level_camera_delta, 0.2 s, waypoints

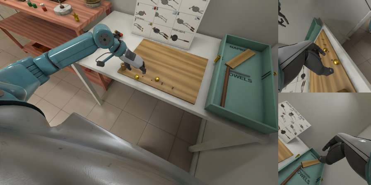R 457 224 312, 12 87 49, 20 -50 84, 12, tips 15 28 124, 15 67 126, 6 44 74. L -12 440 388, 10 95 29, -95 0 32, 38, tips 15 -10 124, 15 -83 125, 6 -43 74. Base. Head 26 59. Camera 514, 0 86 51, 100 0 0

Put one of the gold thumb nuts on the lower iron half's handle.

R500500500500500500501t500500501i501500500m500500500 L500511500509500497492t500494500i500505500m500500500 B500500500
